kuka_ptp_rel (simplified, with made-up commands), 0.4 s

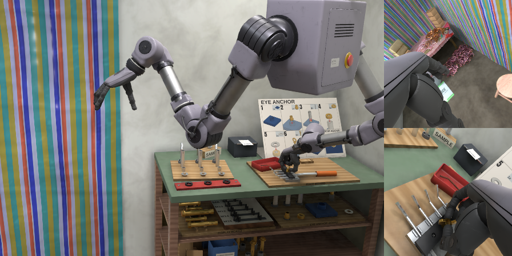R joints -41 10 110 -15 -35 36, 231 -342 39, 1 0 -100, 95 -31 0, 3, tips 15 32 107, 22 56 109, 5 44 73, -11 41 65, -27 38 59. L joints 26 2 115 -26 -109 32, 507 353 383, 5 0 -100, -68 -73 -4, 96, tips 15 12 123, 26 -105 124, 5 -106 125, -16 -106 122, -40 -102 103. Torso joints 766. Base. Camera -596 1169 704, 65 -70 -28, -73 -69 3

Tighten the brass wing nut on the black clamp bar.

R: PTP_REL {A1 4.38, A2 -8.47, A3 -4.11, A4 -19.75, A5 -12.33, A6 29.15}
R: GRIP(0.3)
R: SET_thumb({thumb_x 2.7, thumb_y 10.9, thumb_z -8.1})
R: SET_index({index_x 0.0, index_y -8.8, index_z -8.5})
R: SET_middle({middle_x 0.0, middle_y 0.1, middle_z -2.3})
R: SET_ring({ring_x 0.0, ring_y 0.1, ring_z -2.7})
R: SET_little({little_x 0.0, little_y 0.0, little_z -1.4})
L: PTP_REL {A1 0.12, A2 0.04, A3 -0.05, A4 0.03, A5 -0.04, A6 -0.01}
